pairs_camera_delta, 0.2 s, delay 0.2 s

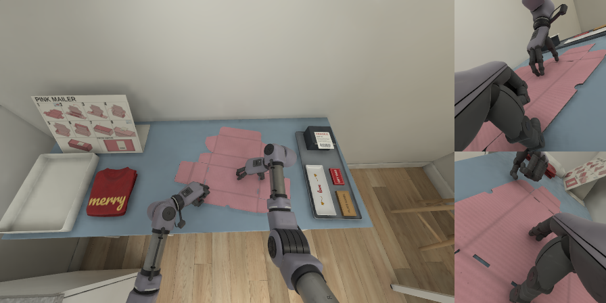R 114 127 826, -3 52 85, -100 -8 2, 96, tips 15 -8 123, 26 105 124, 5 107 126, -11 40 66, -27 38 60. L -89 200 772, 45 30 84, -58 81 2, 9, tips 16 -15 108, 21 -35 72, 5 -43 74, -11 -40 66, -27 -37 60. Base. Camera 795, 0 -50 -87

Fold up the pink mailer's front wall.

R: position x=+2 y=+22 z=+9 rotation rx=-2.7 ry=+2.9 rz=-2.4 thumb thumb_x=+1 thumb_y=-5 thumb_z=+0 middle middle_x=+0 middle_y=-12 middle_z=+3 ring ring_x=+0 ring_y=+0 ring_z=+0 little little_x=+0 little_y=+0 little_z=+0 | L: position x=-1 y=+4 z=-1 rotation rx=-0.2 ry=+0.0 rz=+0.0 grip=-1 thumb thumb_x=+0 thumb_y=+0 thumb_z=+0 index index_x=+0 index_y=+0 index_z=+1 middle middle_x=+0 middle_y=+0 middle_z=+0 ring ring_x=+0 ring_y=+0 ring_z=+0 little little_x=+0 little_y=+0 little_z=+0 | base forward=+0 left=+0 turn_left=+0.0
